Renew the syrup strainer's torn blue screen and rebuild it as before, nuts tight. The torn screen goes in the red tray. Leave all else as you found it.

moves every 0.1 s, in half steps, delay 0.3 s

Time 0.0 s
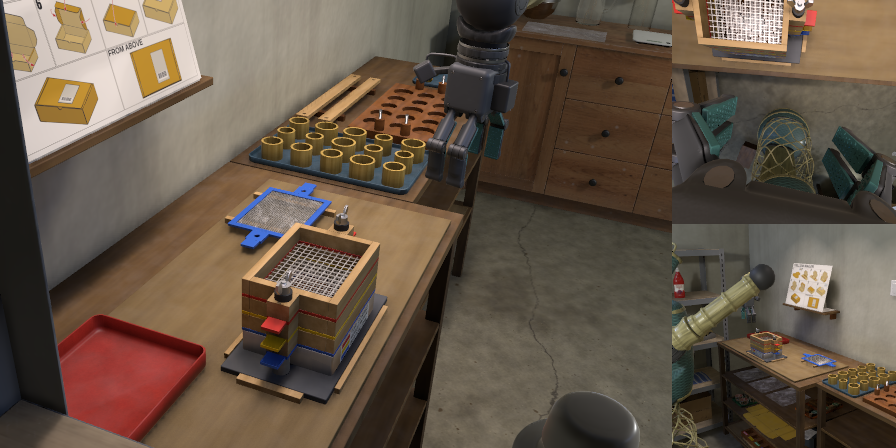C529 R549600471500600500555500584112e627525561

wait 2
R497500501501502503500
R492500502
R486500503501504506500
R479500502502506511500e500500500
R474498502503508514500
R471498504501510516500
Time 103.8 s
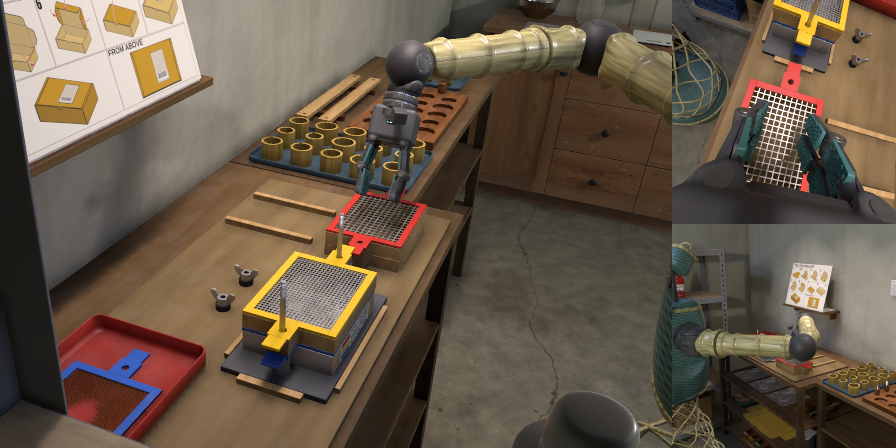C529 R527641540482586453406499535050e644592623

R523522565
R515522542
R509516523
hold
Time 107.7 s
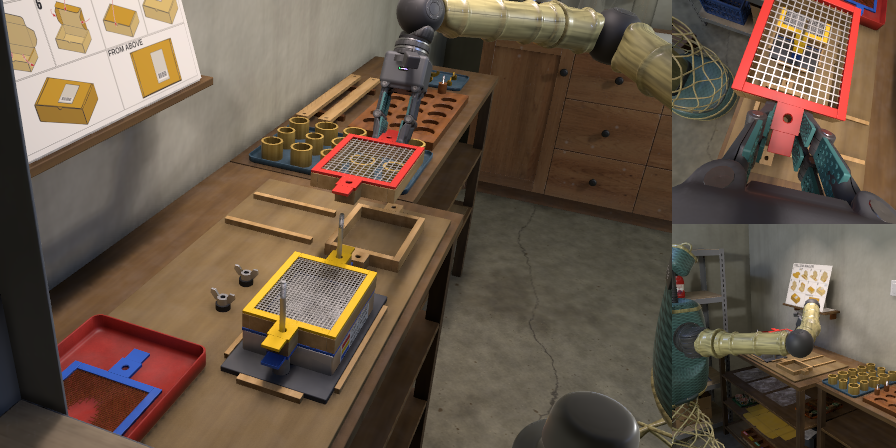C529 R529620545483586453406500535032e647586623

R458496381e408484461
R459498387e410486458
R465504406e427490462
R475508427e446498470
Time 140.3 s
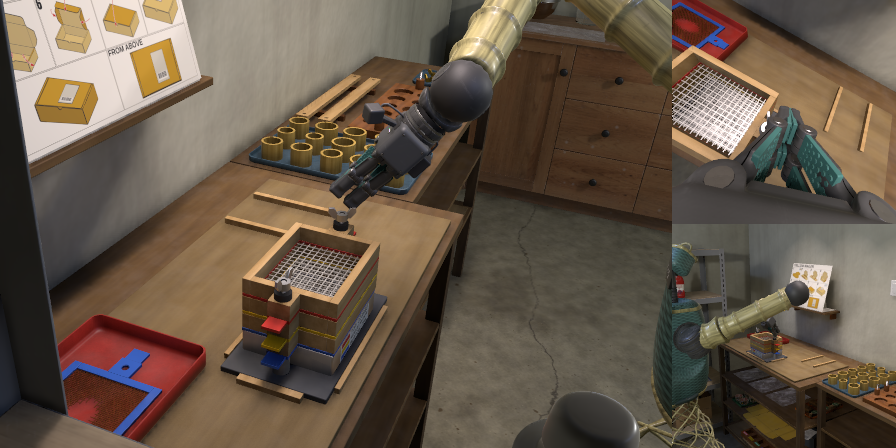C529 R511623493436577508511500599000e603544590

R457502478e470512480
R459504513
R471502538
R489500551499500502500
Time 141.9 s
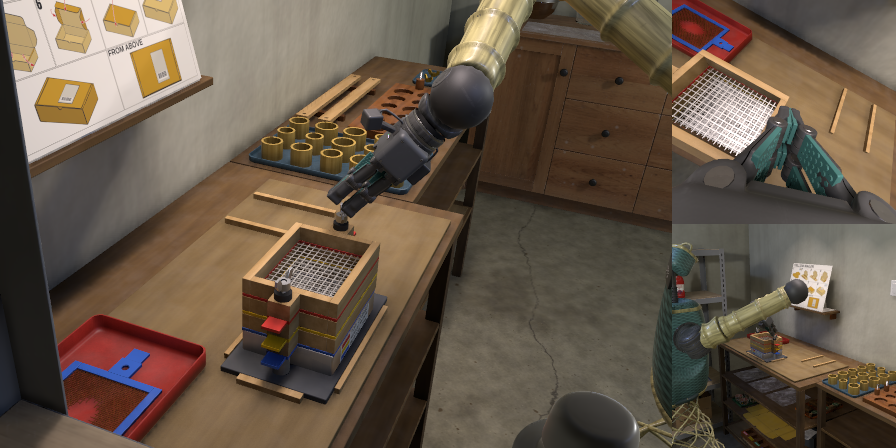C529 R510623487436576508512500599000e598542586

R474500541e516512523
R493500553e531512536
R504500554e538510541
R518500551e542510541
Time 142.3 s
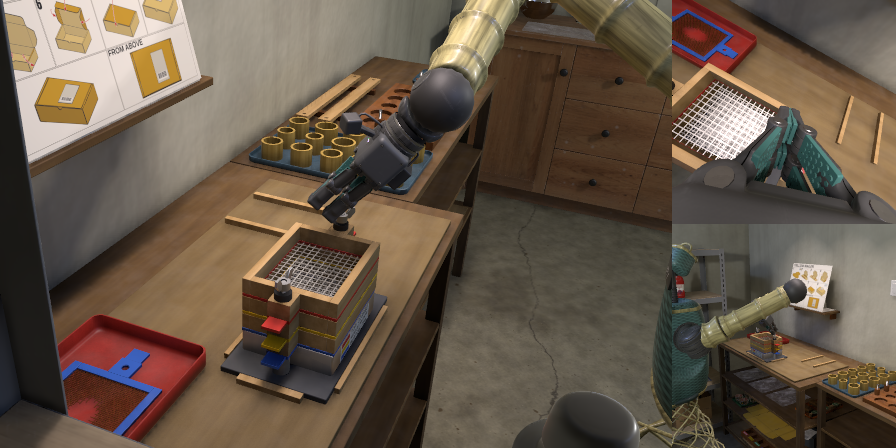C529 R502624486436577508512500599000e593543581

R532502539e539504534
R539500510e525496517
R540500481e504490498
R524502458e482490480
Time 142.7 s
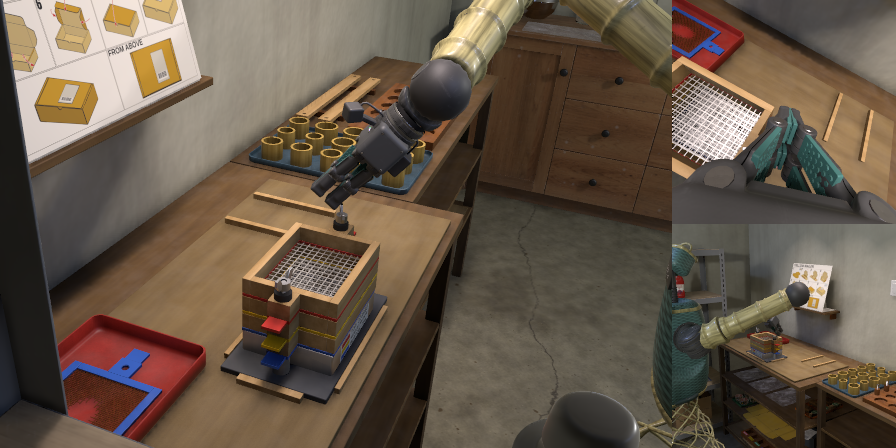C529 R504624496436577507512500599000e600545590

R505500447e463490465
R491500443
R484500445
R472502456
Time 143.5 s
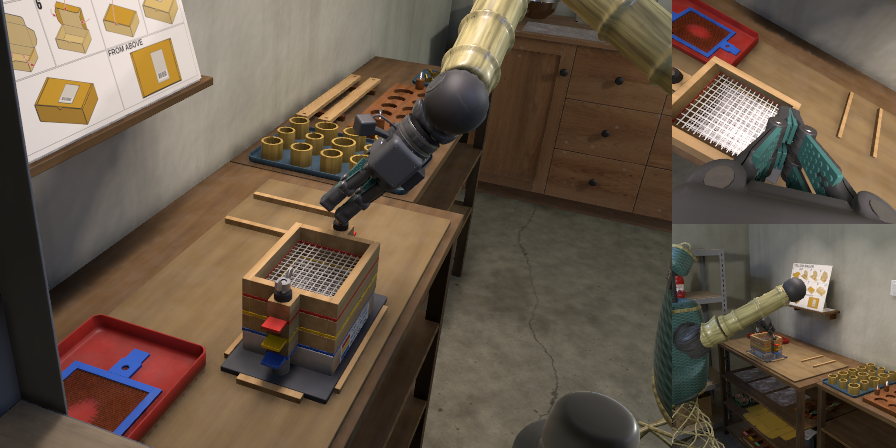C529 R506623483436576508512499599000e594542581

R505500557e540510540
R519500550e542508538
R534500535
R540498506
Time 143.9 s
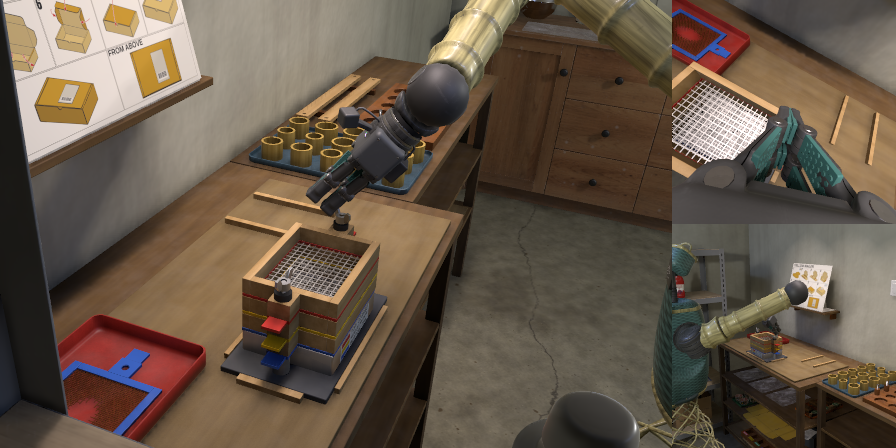C529 R502624492436577507512500599000e596544585

R540500477
R522502457
R503502446e462492467
R490502444e455496459
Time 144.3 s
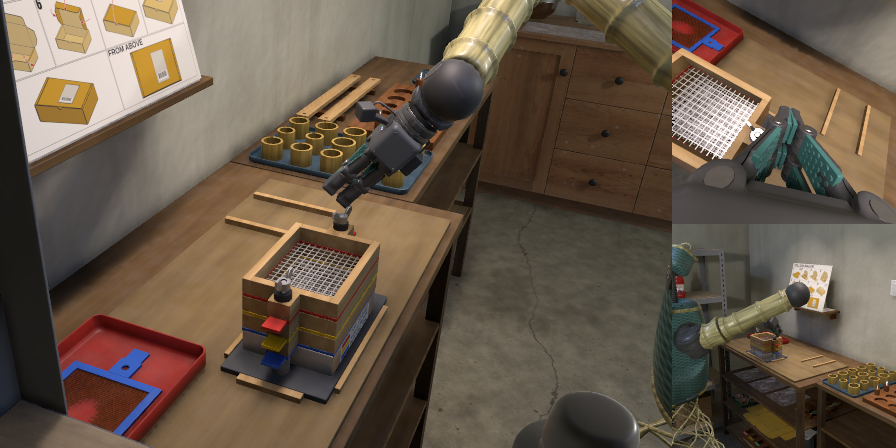C529 R509624496436576507512500599000e603545592

R481502446e457496460
R468502461
R455502491
R461504522
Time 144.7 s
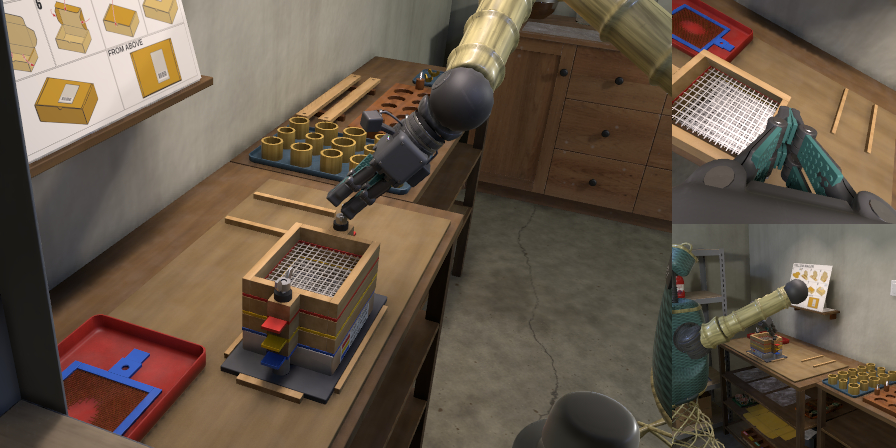C529 R510624486436576508512500599000e597543585

R479502541
R493498532
hold
hold
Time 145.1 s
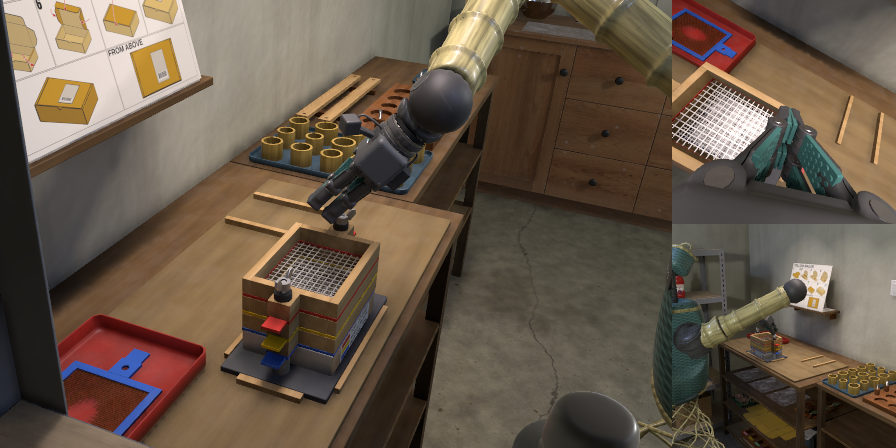C529 R502624486436577508512500599000e593543581

R499500502
hold
hold
R501480496e503496499
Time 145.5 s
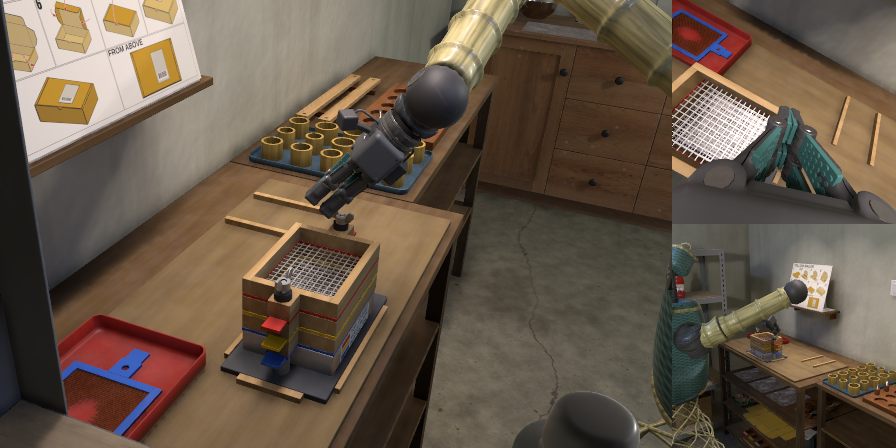C529 R502624489436577507512500599000e595544584

R497464486
R487468462
R475482434e455484445
R461494405e434490423
R453496388e423492403
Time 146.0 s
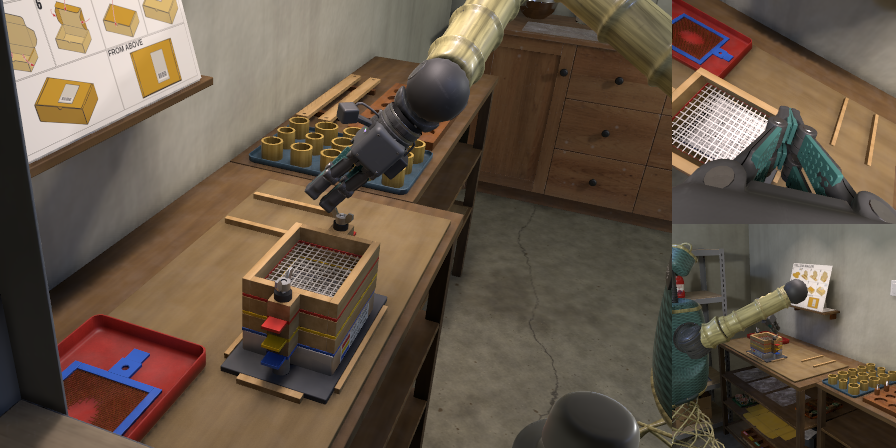C529 R501620488436577507512500599000e595542583

R452492379e425494395
R454492383e433496396
R461494398e446500409
R471496419e460502428
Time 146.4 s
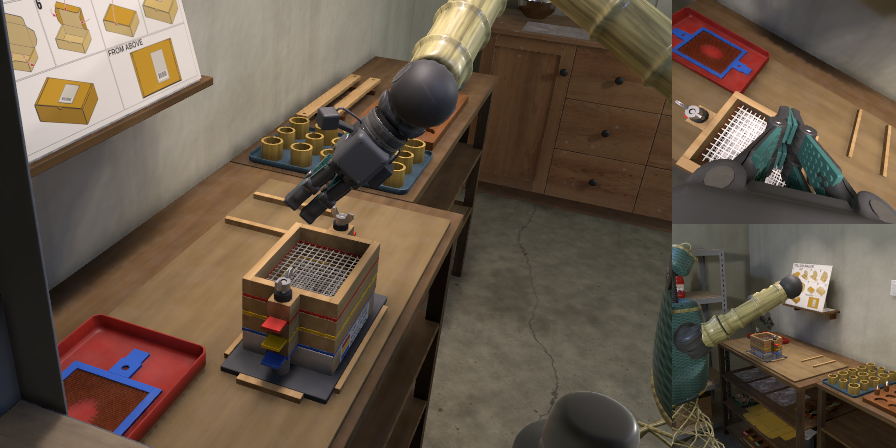C529 R493618469436577508512500599000e582539567

R481504453e476506457
R490512479e486508481
R497510493
hold
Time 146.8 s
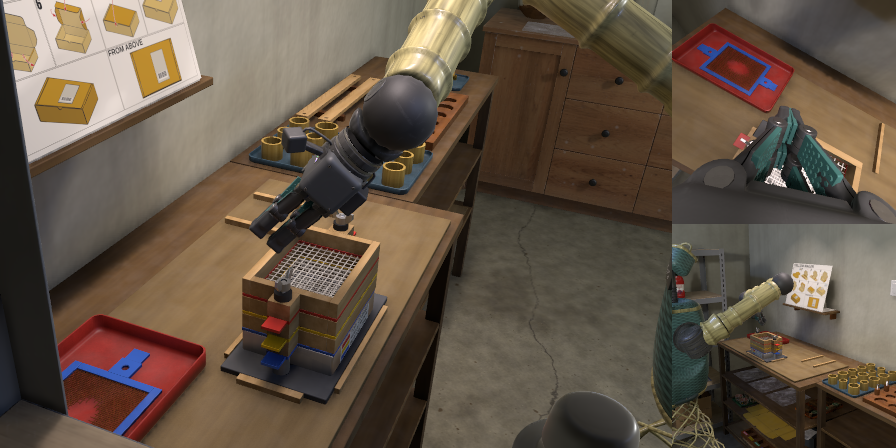C529 R485616447437577508512500599000e570539547

hold
hold
hold
hold
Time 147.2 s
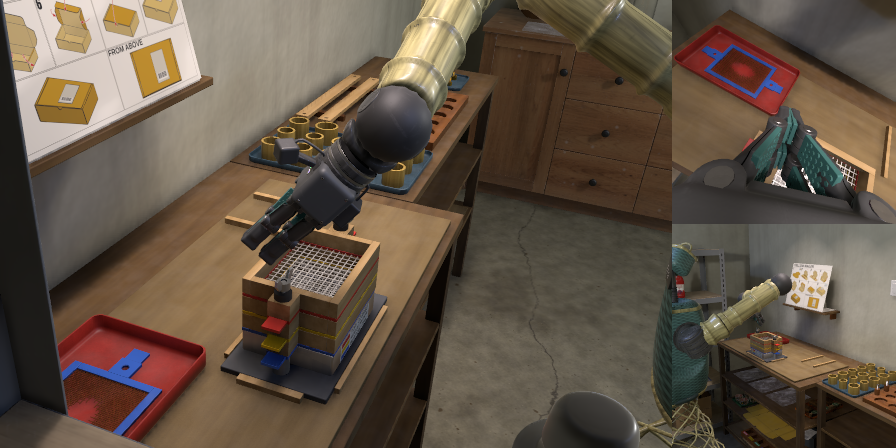C529 R483618443436577508512500599000e568540544

R500516500
R502530504
R514524519
R526508530e515502535
R539500517e513498524
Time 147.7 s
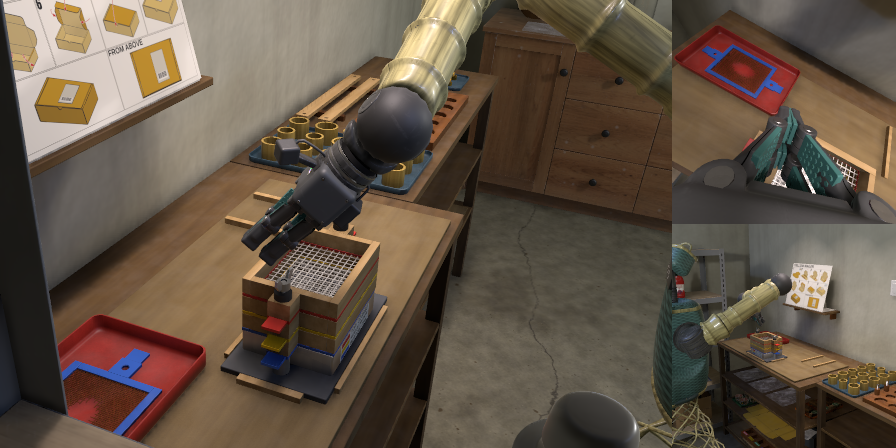C529 R484619444436577508512500599000e568540544

R542502492e504494501
R528502463e493494475
R510500446e482496456
R494500442e476500450
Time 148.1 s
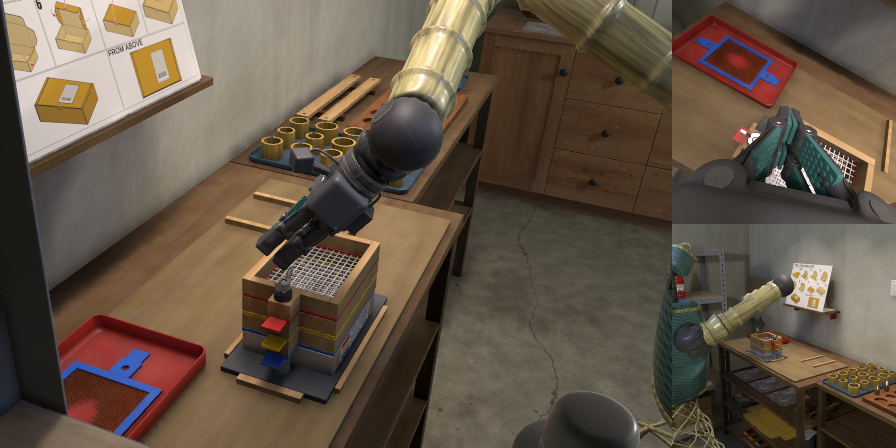C529 R489623448436576507512500599000e570541549

R485500444e476504450
R475502456e480510459
R459502479e485512475
R459502510e495512504
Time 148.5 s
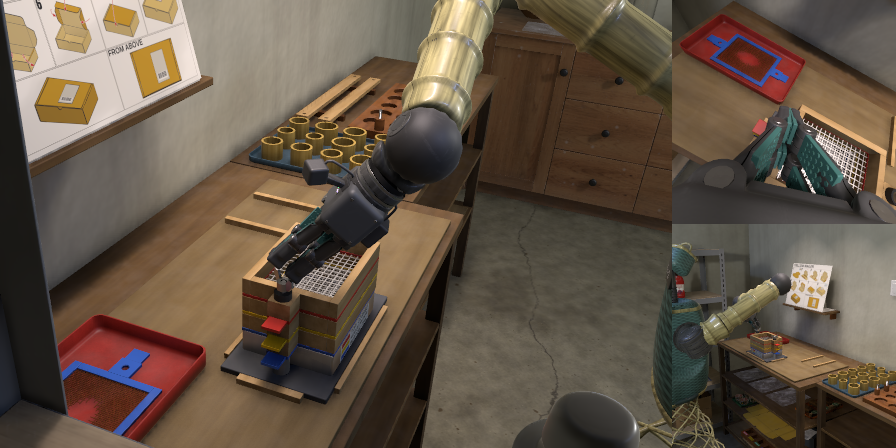C529 R491623439436576508512500599000e567540542

R469502537e505510528
R488500553e514506543
R503500556e519502550
R514500553e523496548
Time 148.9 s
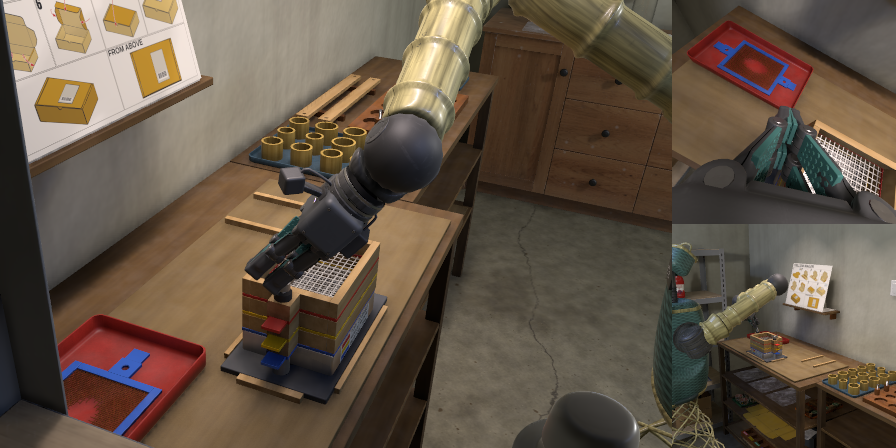C529 R485623434436577508512500599000e564542536

R528502544e523494540
R540500513e515490520
R542500485e503490495
R527502460e490492472
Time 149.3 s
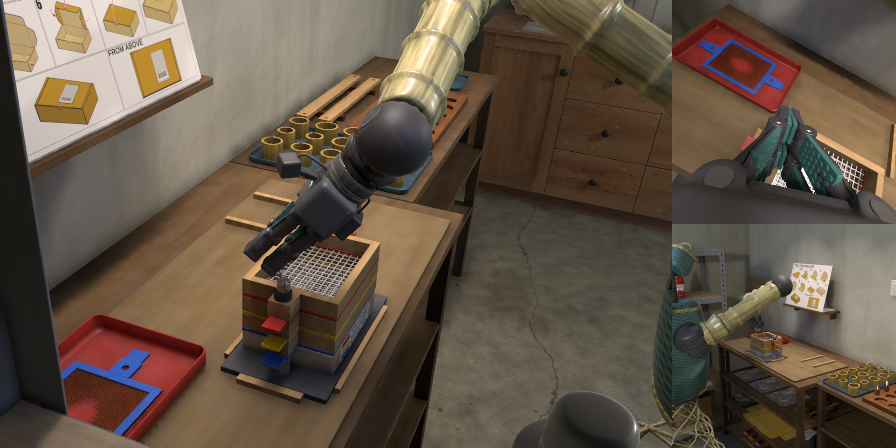C529 R485623445436577507512500599000e568542546

R507502447e480496455
R494500442e478500448
R485500444e478504451
R473502457e480510462
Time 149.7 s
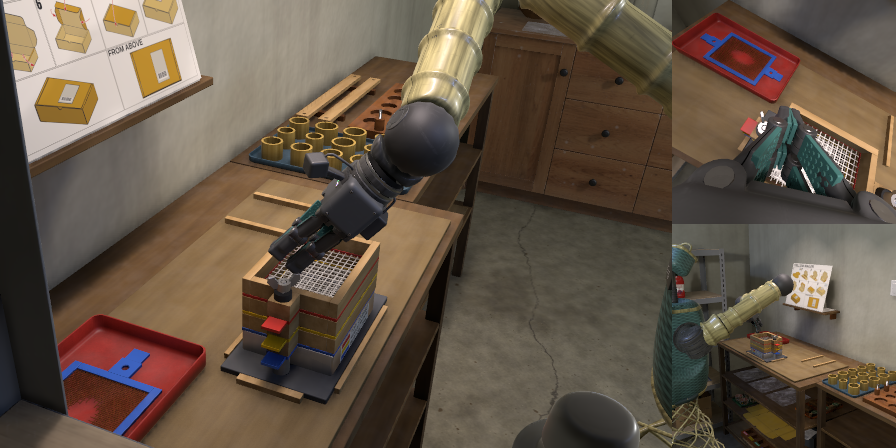C529 R492623444436576507512500599000e569540547

R457500485e486512481
R460502516e495512507
R473504540e506510531
R490502554e515506545
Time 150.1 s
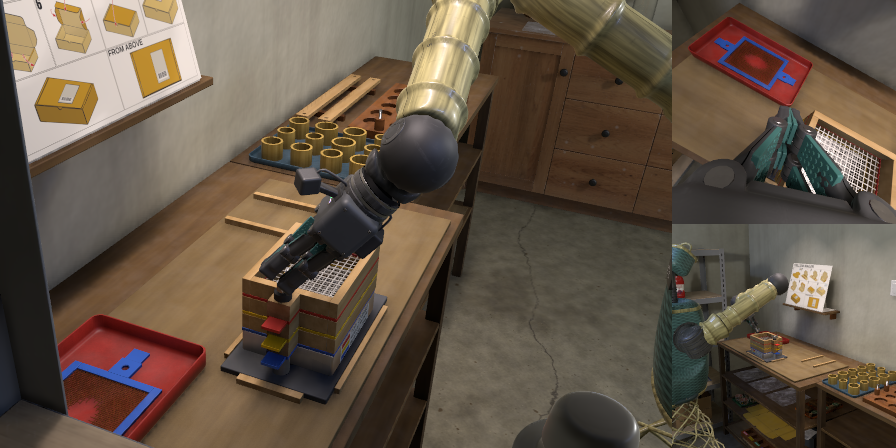C529 R489623434436577508512500599000e564541537

R502500557e520500548
R516500555e523496548
R530502540e522494539
R539500510e513490516
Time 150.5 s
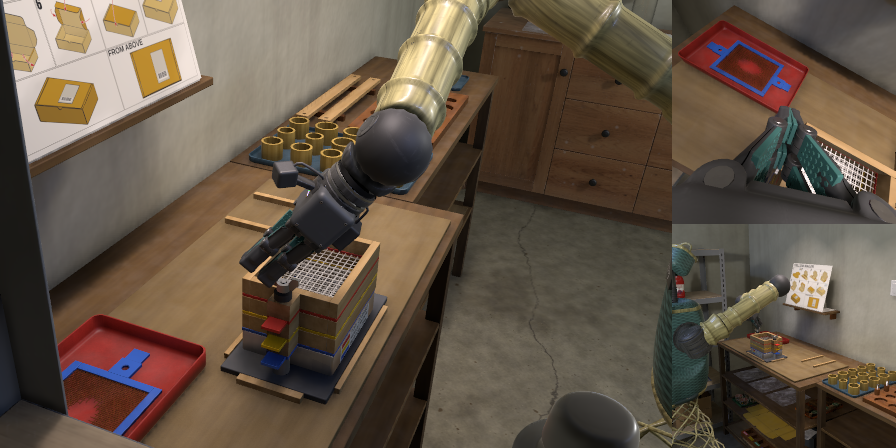C529 R484623439436577507511500599000e565543541

R540500481e501490491
R526502459e490492469
R507502447e480498455
R493500444e476502450
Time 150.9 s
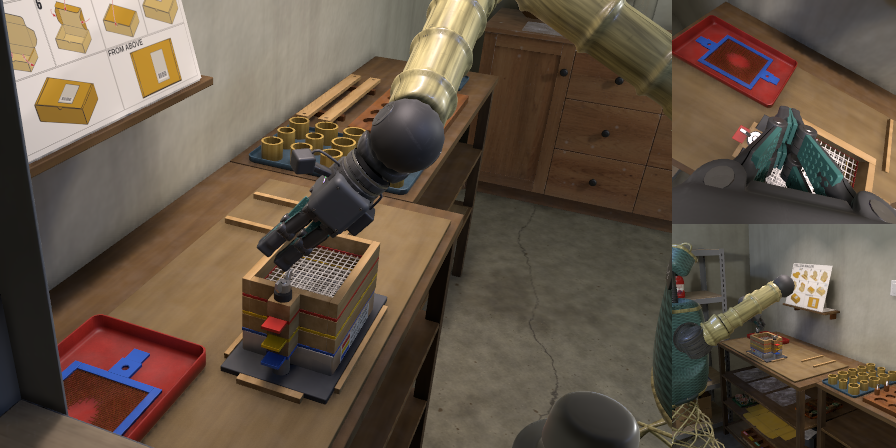C529 R489623448436576507512500599000e569541549

R484500445e478504451
R472502459e482510463
R457502488e487514484
R462502520e498512511
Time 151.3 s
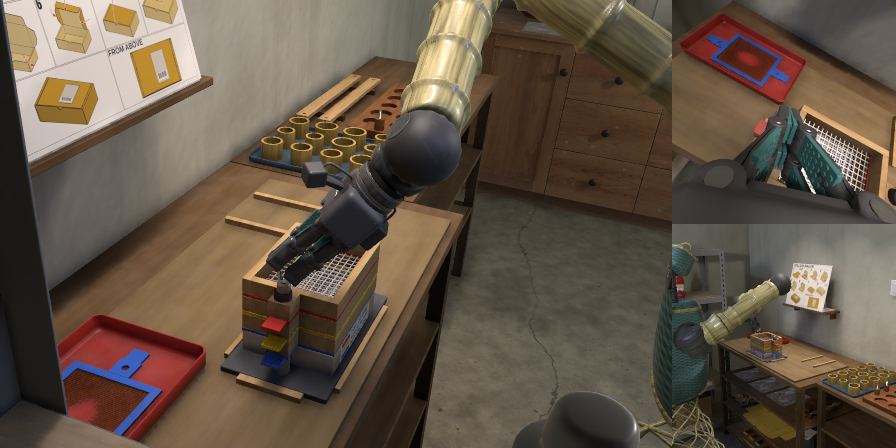C529 R491623439436576508512500599000e566540541

R475502543e509508533
R491502555e515504545
R503500556e520498548
R517500553e523496548
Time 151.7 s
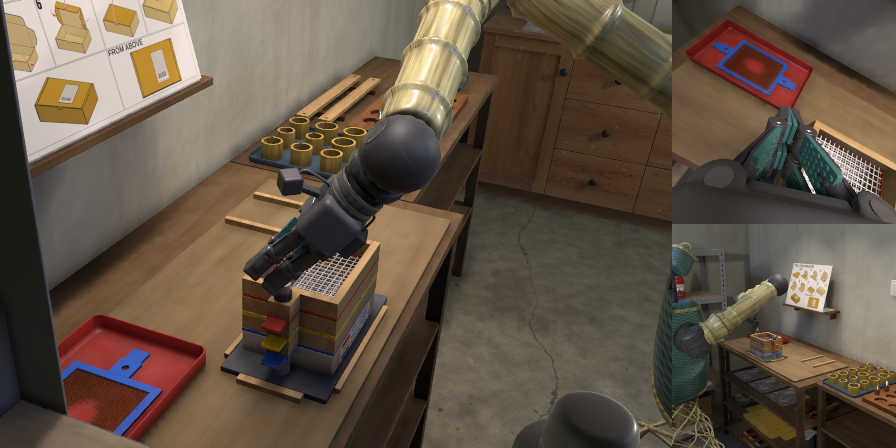C529 R485623435436577508512500599000e564542537

R533502537e522494539
R542500507e511490515
R539500478e501490488
R522502457e488494468
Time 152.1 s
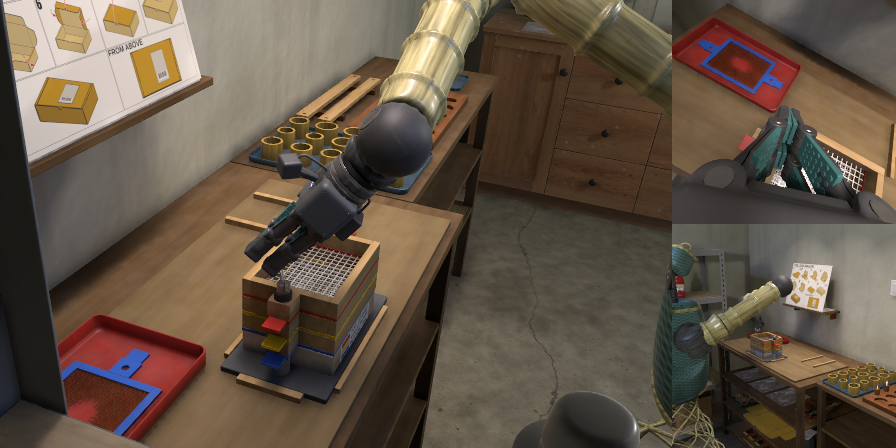C529 R485624446436577507512500599000e568542546

R503500446e480498455
R490500444e478500448
R484500445e478504451
R470502462e481512465
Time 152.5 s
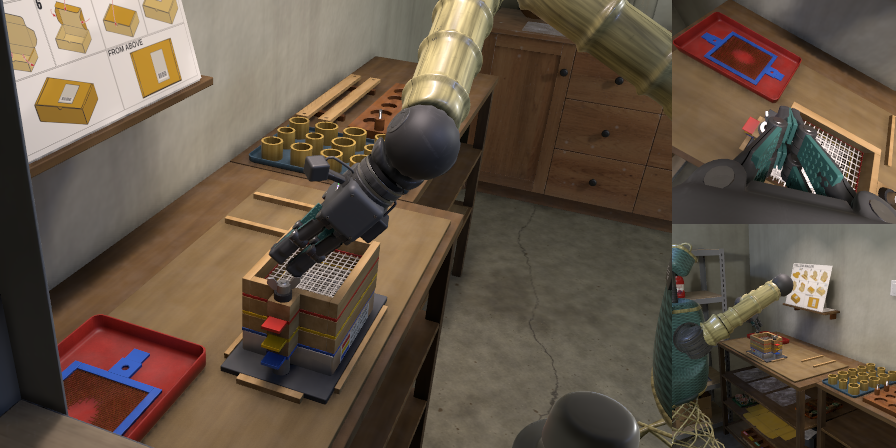C529 R492624443436576507512500599000e568541546

R454500493e489514488
R464502524e498512513
R477502540
R491490528
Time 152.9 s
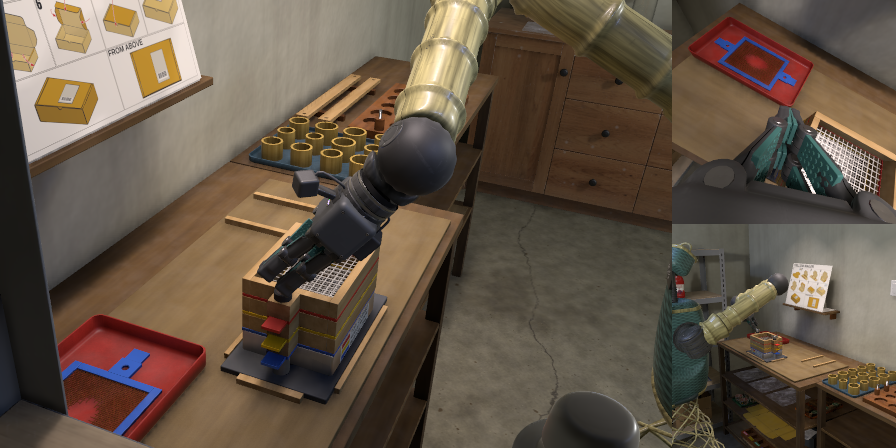C529 R488623433436577508512499599000e564541536

R497478508
R498472496
R501476496
R500486500
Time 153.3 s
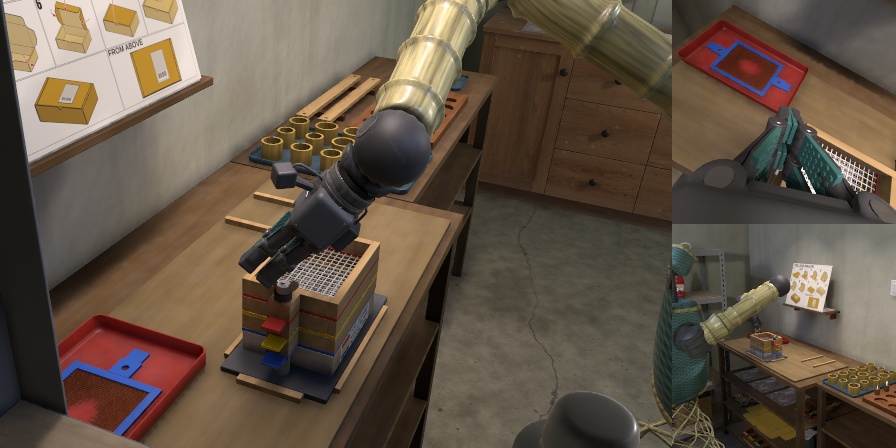C529 R483623438436577507512500599000e564542540

hold
hold
hold
R506504499506480487540e500512517
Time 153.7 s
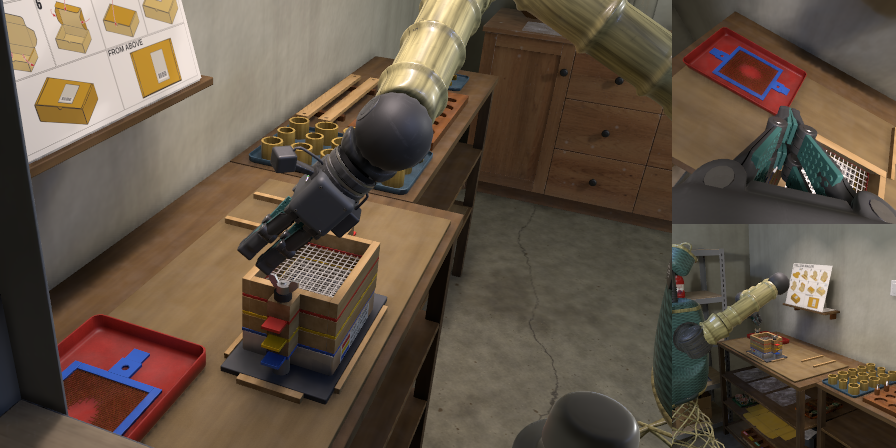C529 R483618438436577507512500599000e566540539

R509506501513458477540
R509508504515446471540e515488517
R513508502518442466530e509494511
R514504500518440466500e494522513
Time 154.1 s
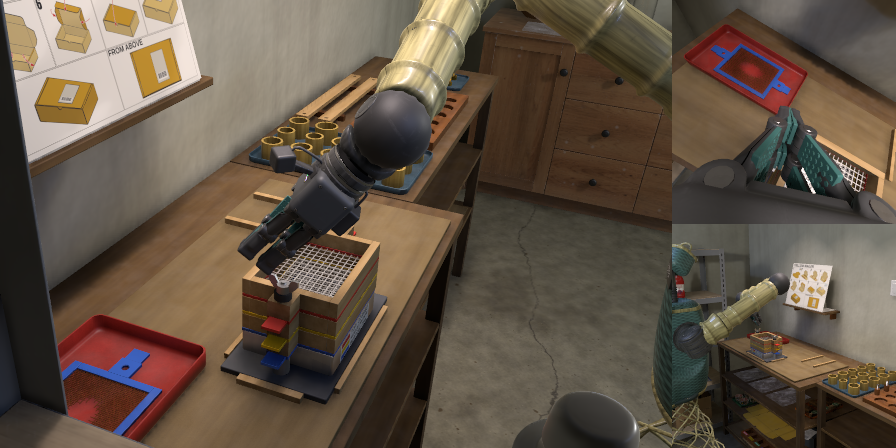C529 R483619438439579505506497600003e566541541

R512510504519438465500e483542510
R511510505519434462500e475548497
R513510502519434462500e471548485
R515510503521434463500e469542471
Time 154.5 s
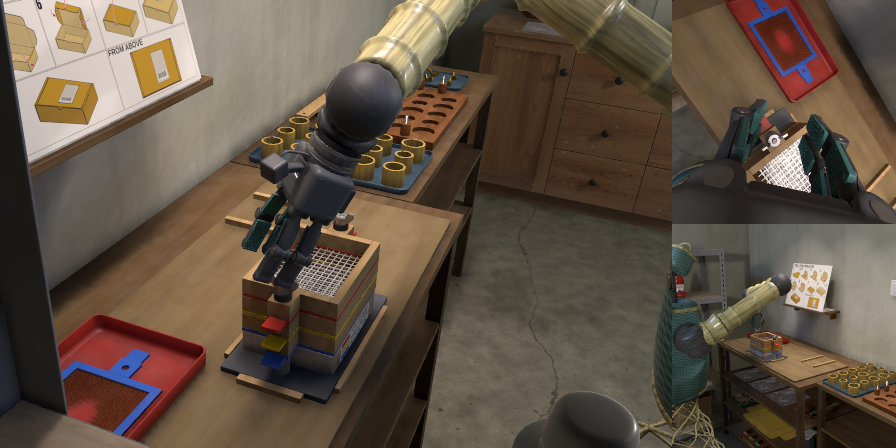C529 R486620438459591494462489592054e567542544

R512516504518444471500e471536468
R506524502511464481500
R504530501507482490500
R503528499503492495500
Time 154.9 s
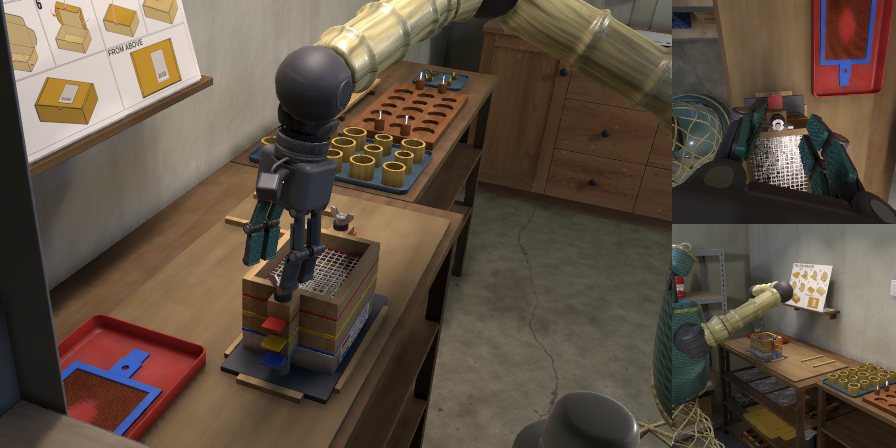C529 R489622439490599495420495560054e561552542

R503518499
R500508500
hold
hold
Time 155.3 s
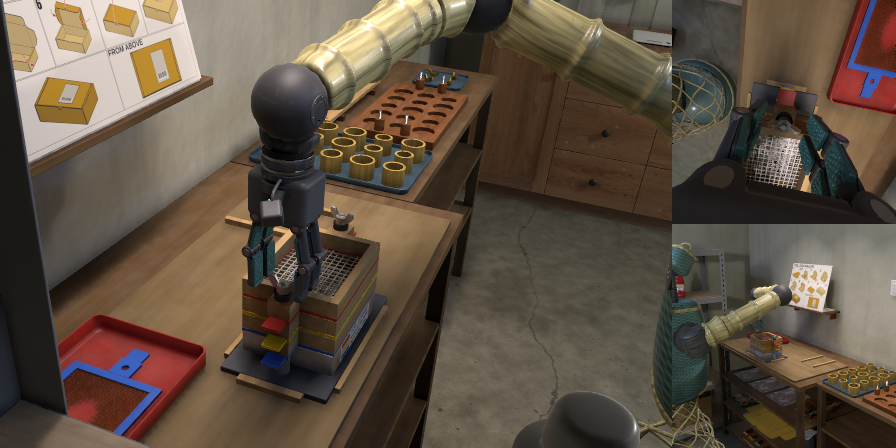C529 R490628440500600500410500544054e558556538

R500500500500500500460
R500500500500500500460
R500498500500500500460
R500498500500500500460
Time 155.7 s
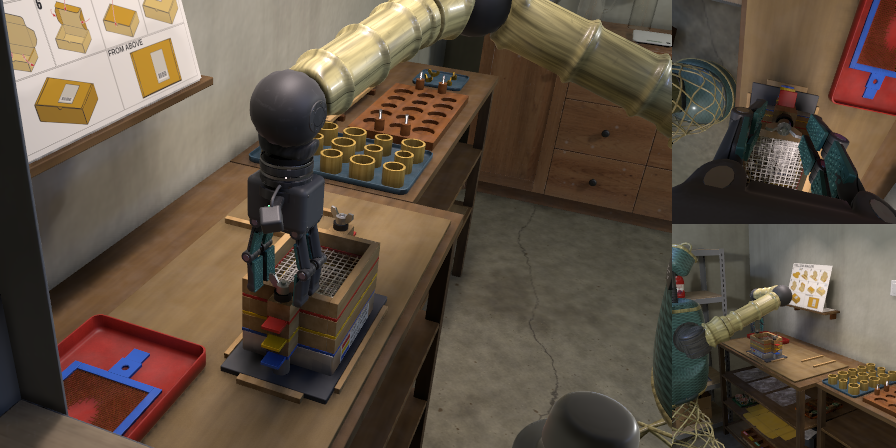C529 R490629440500600500410500544054e558557538

R500500500500500500482
hold
hold
hold
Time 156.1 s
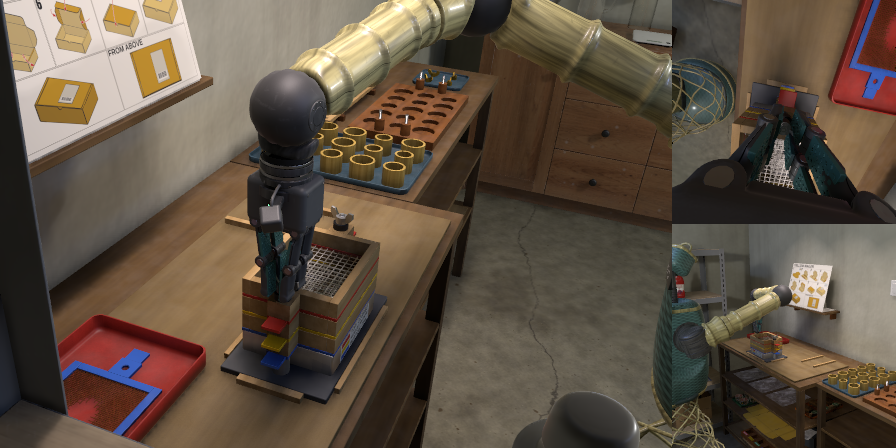C529 R490629440500600500410500544014e558556538

R500500500502544501500e502490497
R500500500502588501500
R500500500502602501500e509466487
R500500500502602501500
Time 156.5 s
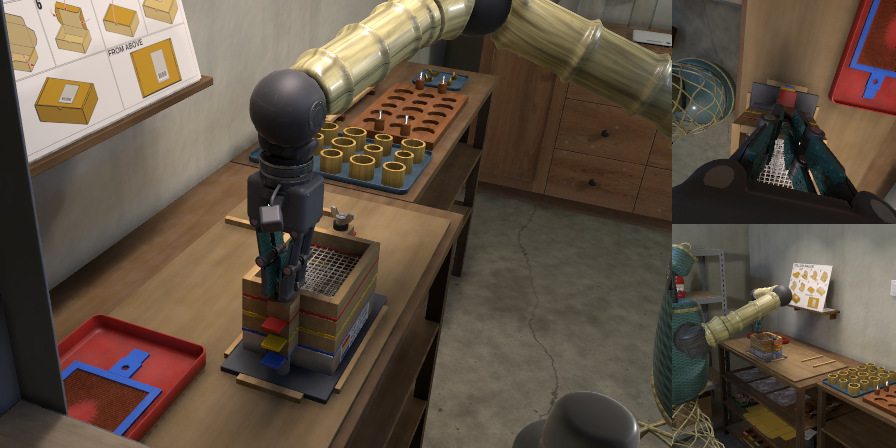C529 R490629440500600500412500548013e558556538

R500500500502602501500e511464484
R500500500502606501500e511464484
R500500500502608501500e512460479
R501500498502608501500
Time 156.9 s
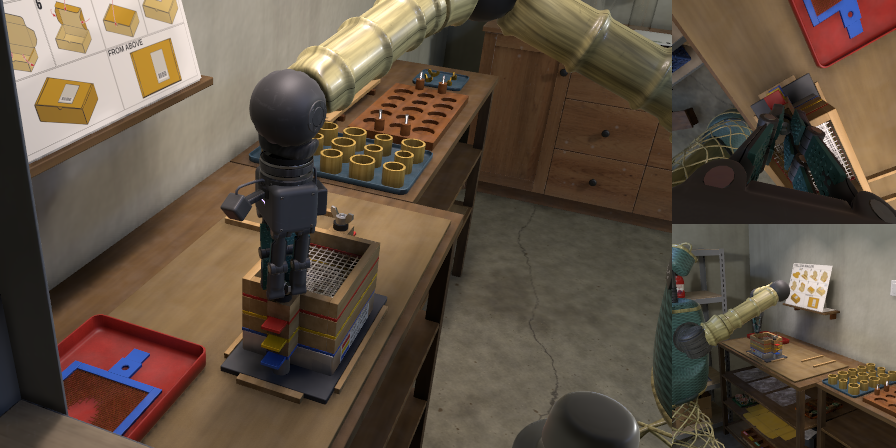C529 R490629440500600500470500595013e560550536

R501500498502608501500e514456473
R501500498502608501500
R500500500500608500500e516458470
R500500500500610500500
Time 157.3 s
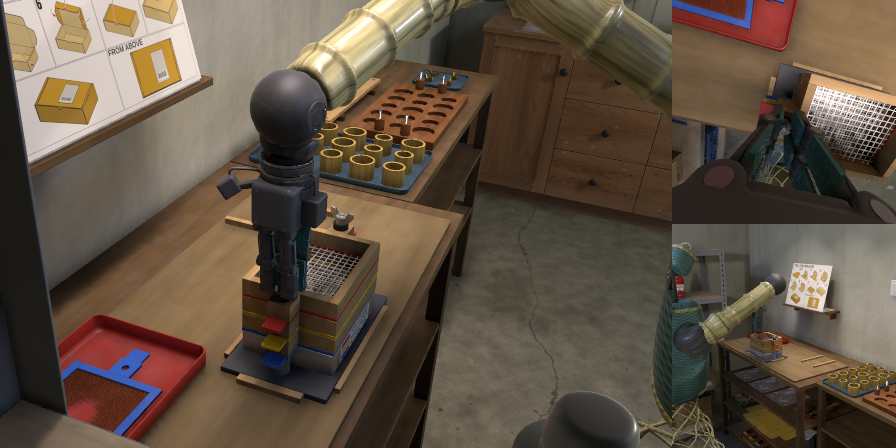C529 R490629440500600500549500587013e562541531

R500500500503610499500e519456462
R500500500503608499500
R500500500502584501500e517464465
R500500500502556501500
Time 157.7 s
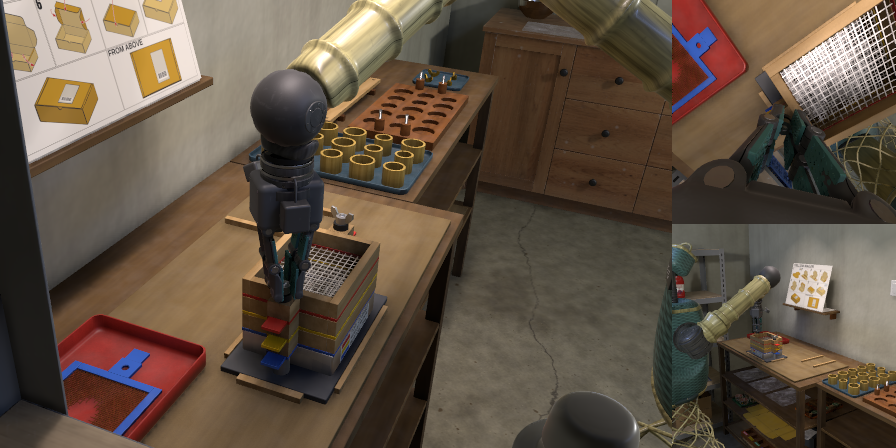C529 R490629440500600499597500524013e566532525

R500500500500542500500
R499500502500488500500e497506508
hold
hold
